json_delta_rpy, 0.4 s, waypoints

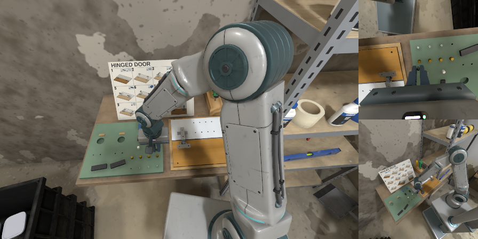R 328 311 72, 0 0 -100, -23 97 0, 8. Base. Camera -1 162 686, 63 10 -77, 16 -99 0

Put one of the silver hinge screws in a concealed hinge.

{"arm": {"position": {"x": 54.8, "y": -75.0, "z": -10.3}, "rotation": {"roll": 0.0, "pitch": 0.1, "yaw": 0.0}, "grip": 0.00}}
